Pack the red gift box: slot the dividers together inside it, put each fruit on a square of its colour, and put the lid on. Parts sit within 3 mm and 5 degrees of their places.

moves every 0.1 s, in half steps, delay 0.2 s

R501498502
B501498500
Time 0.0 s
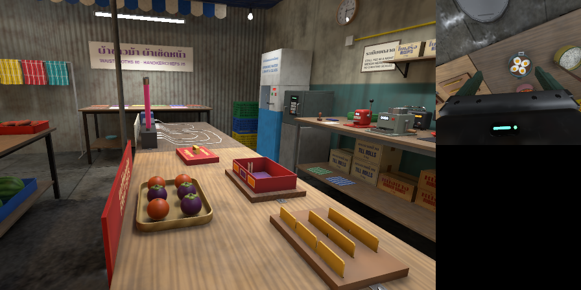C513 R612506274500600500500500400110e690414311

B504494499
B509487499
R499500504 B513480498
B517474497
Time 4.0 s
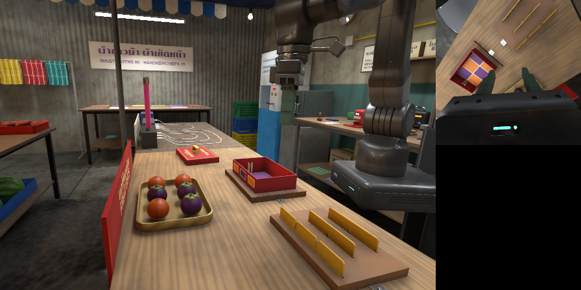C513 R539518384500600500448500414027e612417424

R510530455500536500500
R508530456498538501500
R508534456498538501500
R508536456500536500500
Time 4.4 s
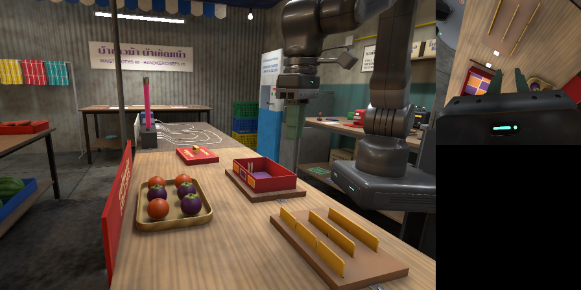C513 R540525374500600500426500432026e609419417

R508540455500536500500
R508546455498538499500
R510554455498536499500
R509570459500534500500
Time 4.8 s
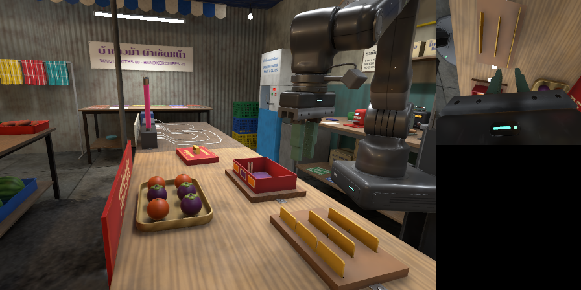C513 R541533365500600500412500453026e605423409

R507582465500530500500
R503576480499518502500
R502556494498508501500
R502528501
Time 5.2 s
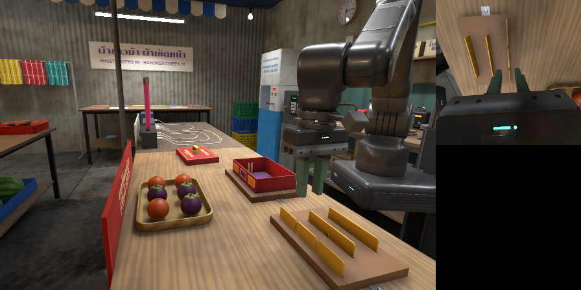C513 R543550357500600501404500472026e599430398

R501508502500500500500
hold
R502498501
hold
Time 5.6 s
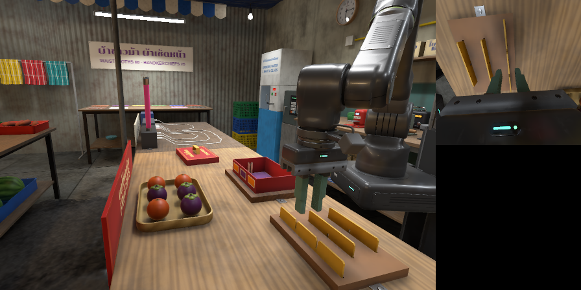C513 R543554357500600500404500473026e598432397

hold
R501498502
R503496503
hold
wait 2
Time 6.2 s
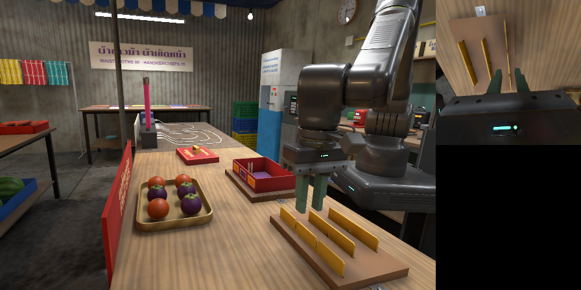C513 R543554357500600500404500473026e598432397

R500528500
R501558498
R501564498
R502552501
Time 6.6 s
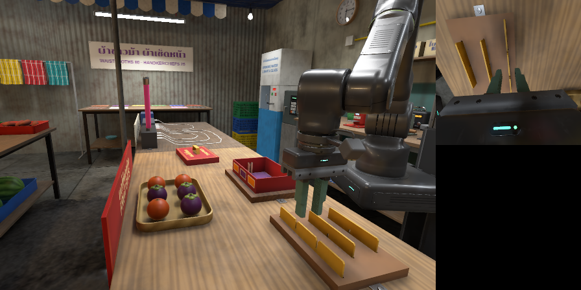C513 R543562357500600501404500473026e596435394

R501530502
hold
hold
R502498501498500499474
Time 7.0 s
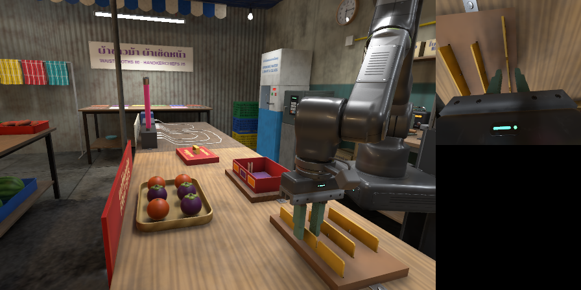C513 R543568357500600501404500473026e593438390

R502498501
hold
hold
hold
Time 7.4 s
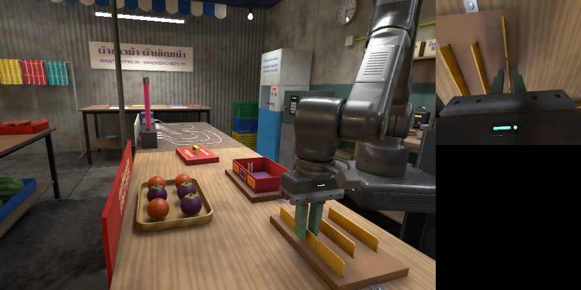C513 R543567356500600500404500473003e593438391

hold
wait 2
R501468502
R500438506
R500418525
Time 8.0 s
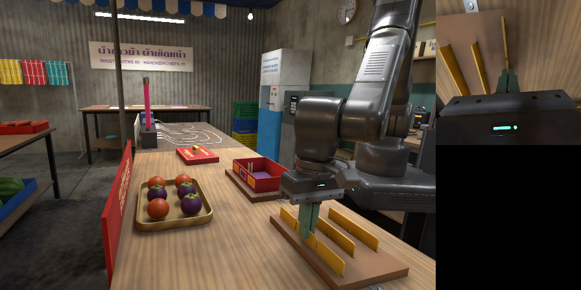C513 R543567357501600500404500473002e594437392

R497418549
R496442578
R494472600
R491490609
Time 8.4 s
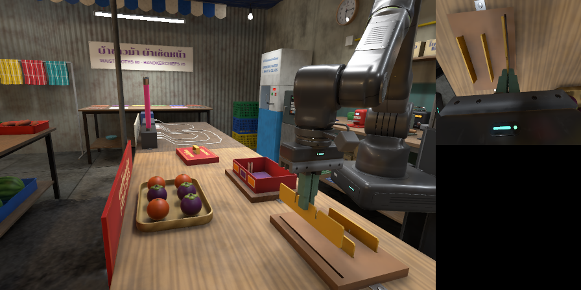C513 R542550364500600499404500473002e599428404

R491498611
R491500611
R493498612
R493498612
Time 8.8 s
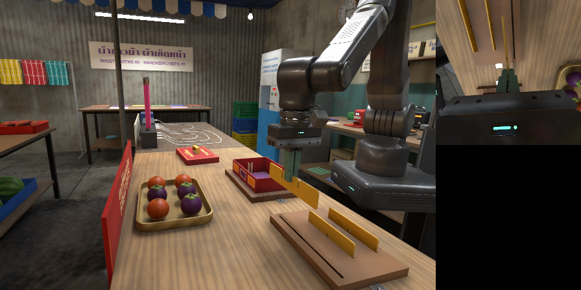C513 R540548390501600499404500473002e599423416

R493500612
R491500611
R491498609
R493500610
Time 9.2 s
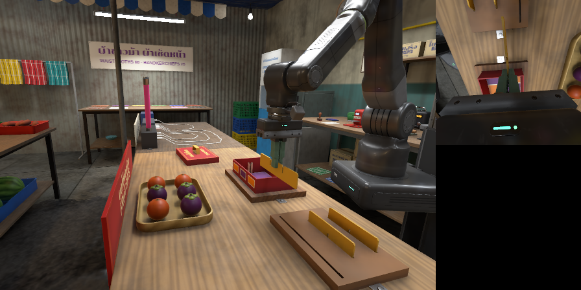C513 R538548415500600499404500473002e599421426

R492504606
R494510585
R497514557
R498510529
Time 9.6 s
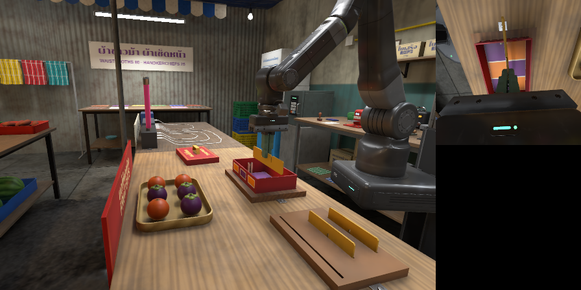C513 R537549437501600499404500473002e596420435

R500504508
hold
hold
hold
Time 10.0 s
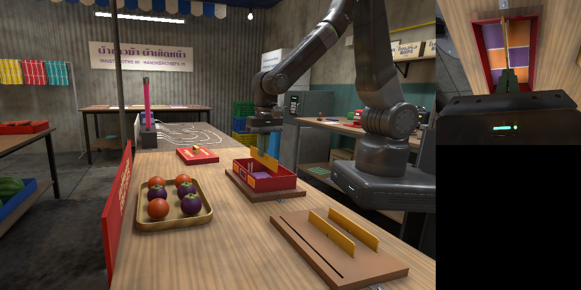C513 R536551441500600500404500473002e595421436

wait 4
R501514498
R501530498
R500538500
R502538501499500502500
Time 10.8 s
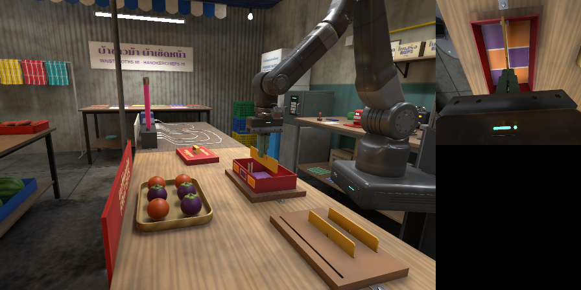C513 R536553440501600500404500473002e592422436

R502538501
R502538501
R502536501
R502532501
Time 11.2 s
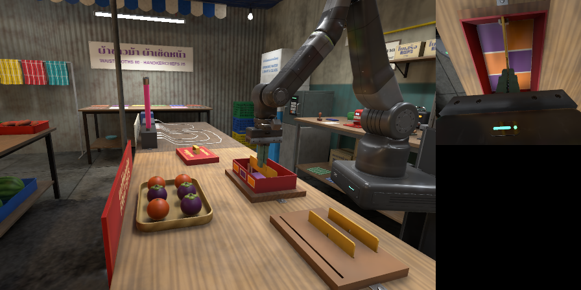C513 R536563440500600500404500473002e585426434

R502522501
R502510501500500500518
hold
hold
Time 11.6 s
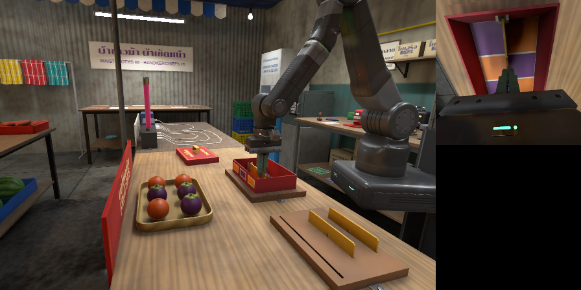C513 R536568440500600500404500473002e581429433

hold
R502500501
hold
hold
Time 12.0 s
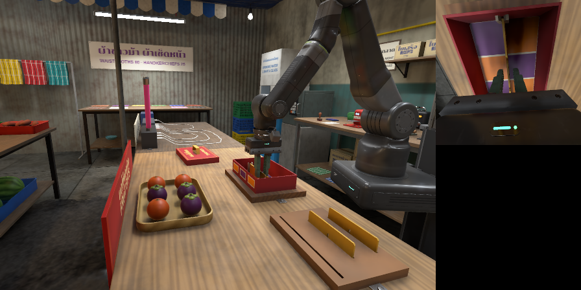C513 R536568440500600500404500473020e581429433

hold
R502468501
R503438497
R510422472
R515426444
R522450417
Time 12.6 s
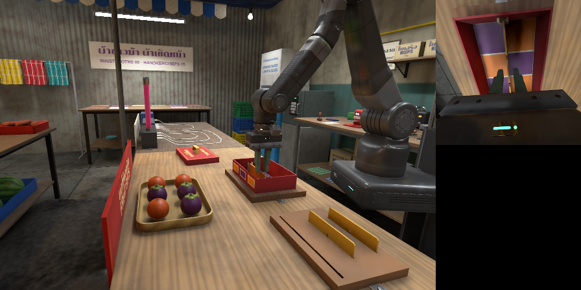C513 R537560439500600500404500473020e590423434

R527478402500500500506
R529494394
R529498392
R529498392
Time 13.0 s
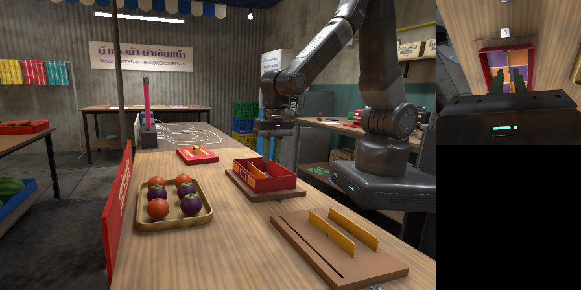C513 R541551420500600500404500473020e600420427

R529500394
R529500394
R529500394
R529502394
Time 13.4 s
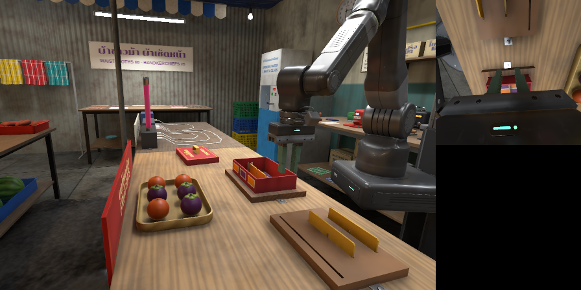C513 R547551396500600500404500473026e603421417

R529502394
R529504394
R528506398
R524512419
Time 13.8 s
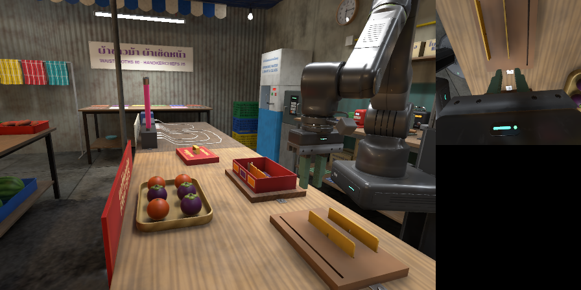C513 R554551370500600500404500473026e606424406

R517514446
R507510475
R502504492
hold
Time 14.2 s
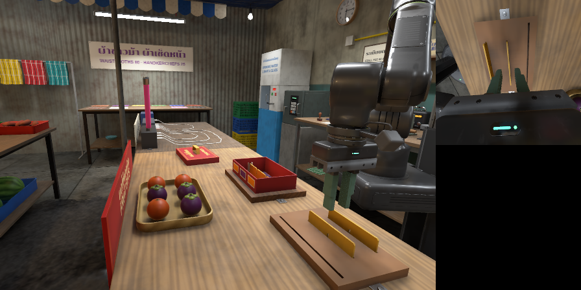C513 R557553357500600500404500473026e606428398

R501498502
hold
hold
R499498504
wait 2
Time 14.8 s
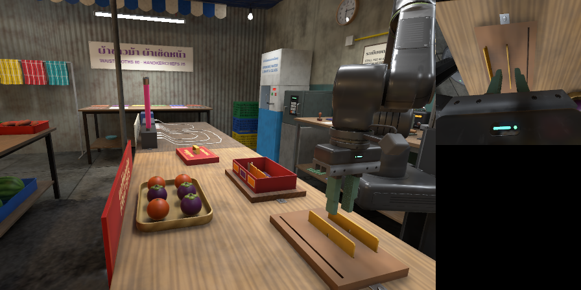C513 R557554356500600500404500473026e606428398

hold
R502528501
R502556501
R501564498
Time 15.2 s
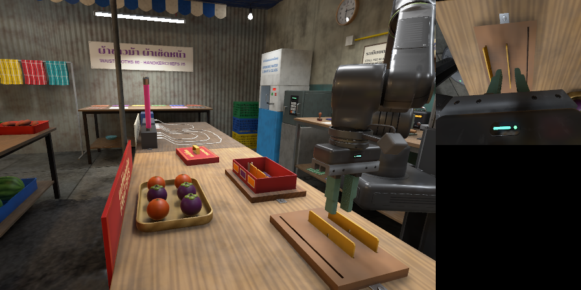C513 R557558356500600500404500473026e605429397

R500552500500500500500
R501530502
hold
hold
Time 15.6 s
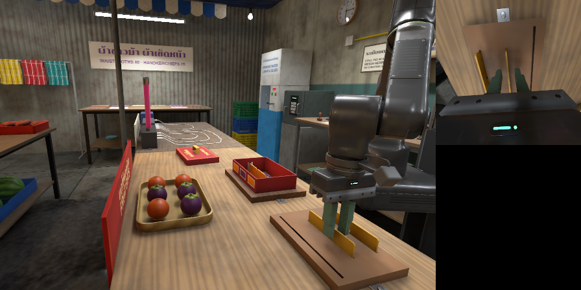C513 R557567356500600500404500473026e601434390

R500498500500500500474
hold
hold
R501498502
hold
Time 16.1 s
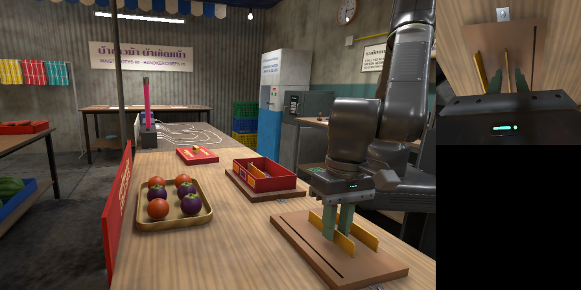C513 R557567356500600500404500473016e601434390

hold
hold
hold
R502470501
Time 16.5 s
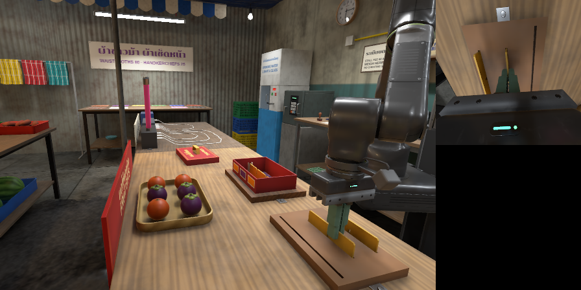C513 R557567356500600500404500473002e601434390

R501438504500498500500
R496420522500490500500
R491420541500480500500
R488442561500472500500
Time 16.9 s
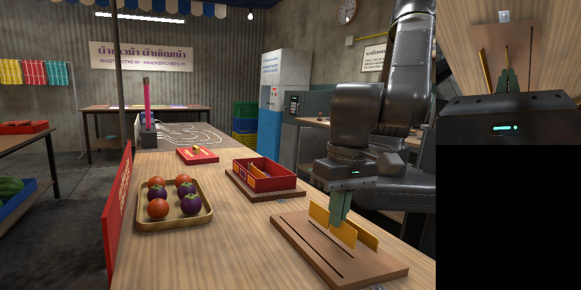C513 R556554359500600500405500468002e605429397

R486470573500466500500
R485488577500464500500
R485496577502464501500
R485500579502464501500
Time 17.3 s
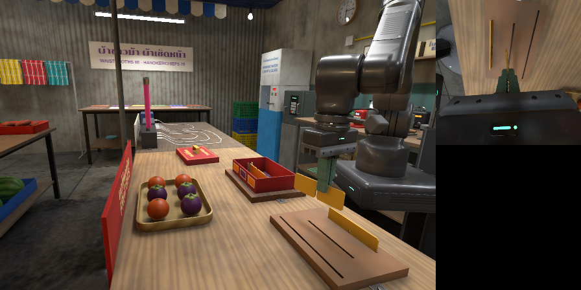C513 R553548374500600499417500445002e607423409

R485500579500462500500
R484498576500462500500
R484498576500464500500
R485500577502464501500
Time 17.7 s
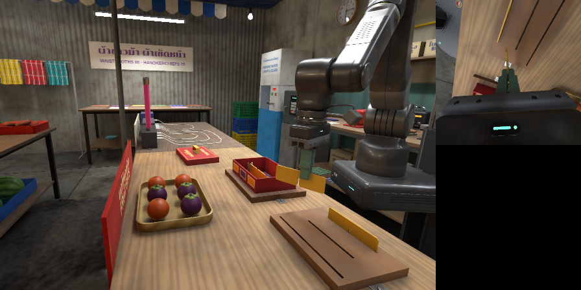C513 R550548389500600499433500426002e606420416

R485500579502462501500
R485498577500462500500
R485498577500464500500
R485500577502464501500
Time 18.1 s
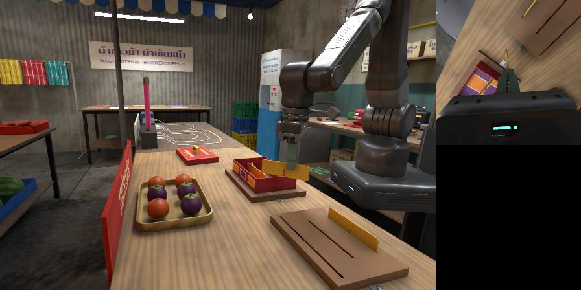C513 R547548406500600499456500410002e604419424

R484500576502462501500
R484498576500462500500
R485498577500464500500
R485500577501464502500
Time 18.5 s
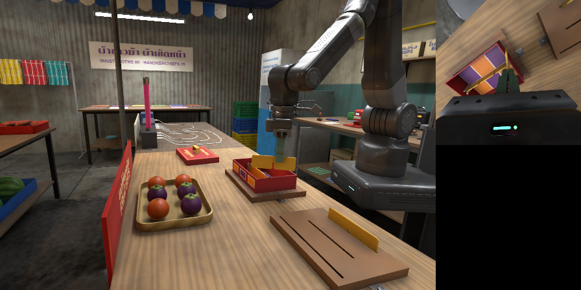C513 R543548423501600499483500401002e602419430

R485500577501462502500
R485502577500462500500
R486504573500466500500
R488510559502472501500
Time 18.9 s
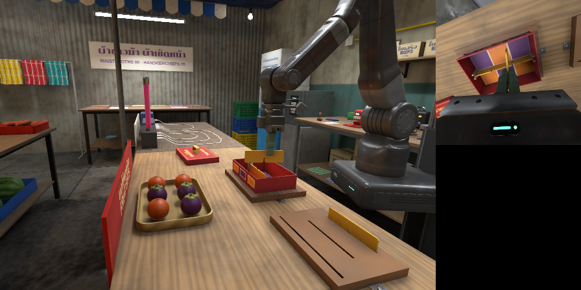C513 R540549442500600499514499401002e599419437

R493514542502480501500
R496510522502488501500
hold
hold
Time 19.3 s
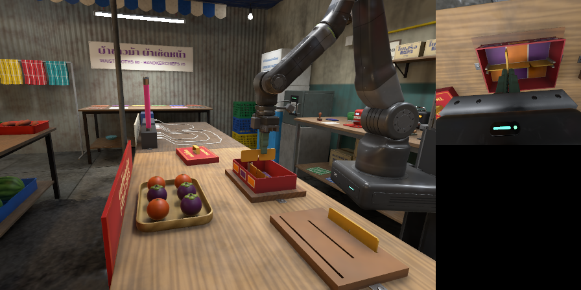C513 R538551449500600500527500404002e596420440

hold
hold
hold
R502500499
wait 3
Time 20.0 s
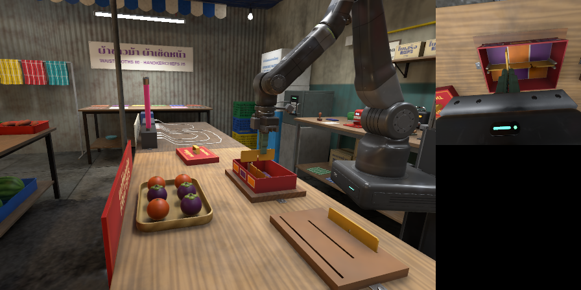C513 R538551449500600500527500404002e596420440

R502512499
R502528499
R502538501
R500540500
R502540501
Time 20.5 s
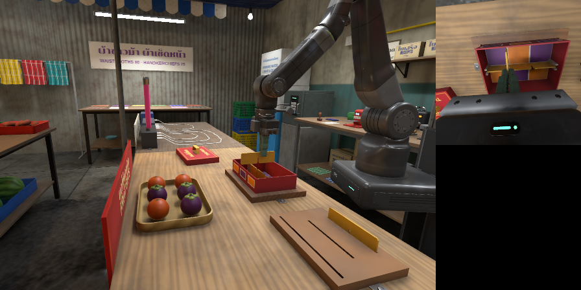C513 R538556449500600500527500404002e591422439

R502540501
R502536501
R502532501
R502520501
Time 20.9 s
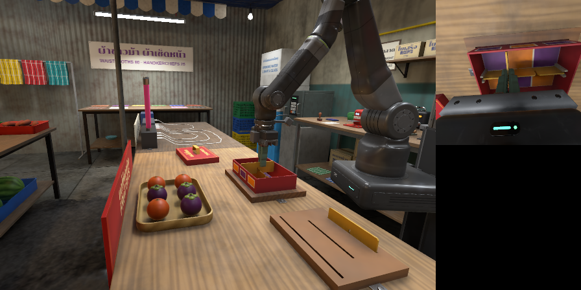C513 R538564449500600500527500404002e584427438

R502510501500500500518
hold
hold
hold
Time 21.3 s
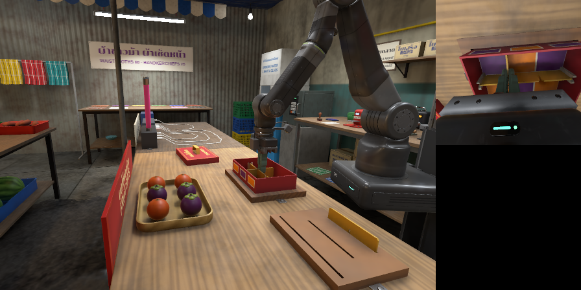C513 R538568449500600500527500404002e581428438

hold
hold
hold
hold
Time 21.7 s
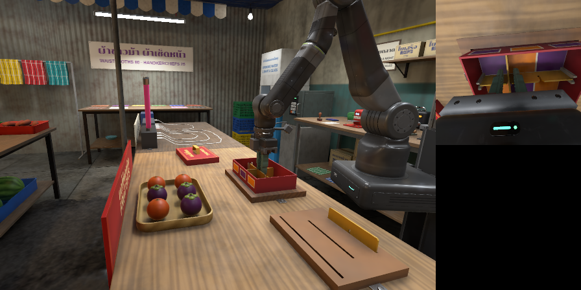C513 R538568449500600500527500404020e581428438

R502470501
R503440497
R510426478500490500500
R517430459500476500500
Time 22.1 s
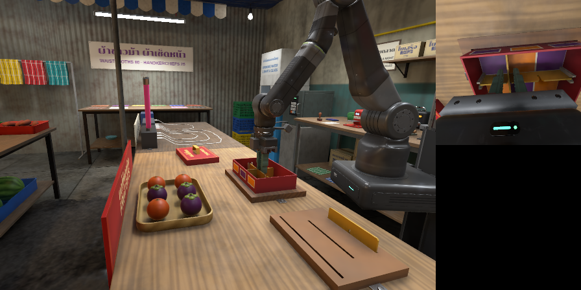C513 R538562449500600500527500404020e587425439

R523450444500468500500
R527474439500466500506
R526490435498464499500
R526496435499464498500
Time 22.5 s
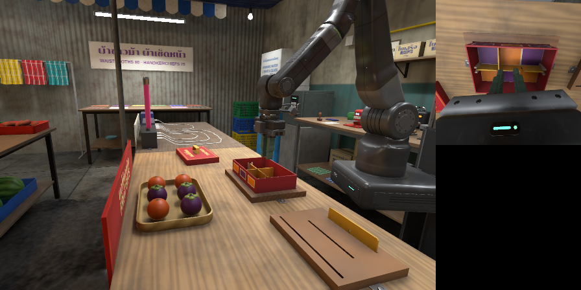C513 R542551439500600500544500410020e599419435

R525498436500464500500
R525498436500464500500
R525498436498464499500
R525500436498464499500
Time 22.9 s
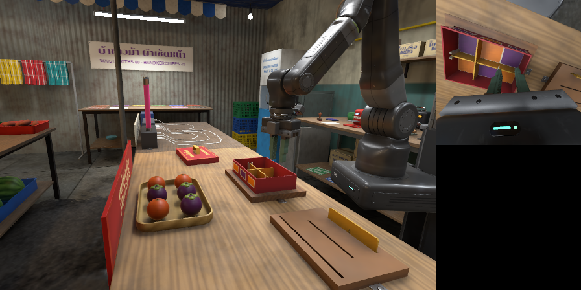C513 R548550423500600500570500428026e603418430

R527500437500464500500
R527500437500464500500
R525500436498464499500
R525500436498464499500
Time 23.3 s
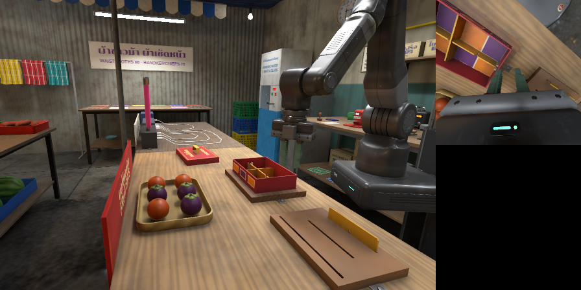C513 R553551409500600501587500450026e607418424

R525498436500464500500
R525498436500462500500
R525500436498462499500
R525500436498464499500
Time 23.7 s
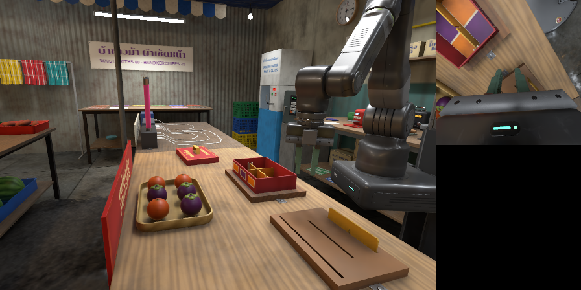C513 R559551394500600501597500477026e610419418

R525500436498464499500
R525500436500464500500
R525502438500464500500
R524506440498466499500
